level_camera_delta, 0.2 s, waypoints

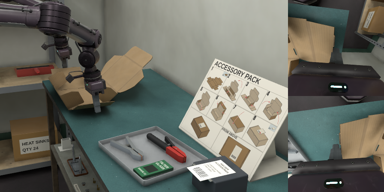R -177 602 1458, 13 99 -4, -39 9 92, 0. L -404 602 1994, 6 99 12, -39 -9 92, 0. Base. Camera 660, 0 35 94, 100 -1 0

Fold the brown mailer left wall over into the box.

R493462517502500499500 L507463484500500497501 B500500500
